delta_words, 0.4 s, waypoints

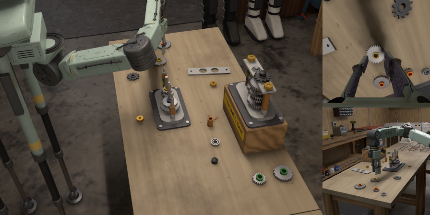R -57 979 1451, 0 100 0, -94 0 34, 42. Base. Camera 1054, -3 68 74, 100 4 0

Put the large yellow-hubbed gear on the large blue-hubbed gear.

R right 4 down 46 away 6 tipaway 0 B500500500
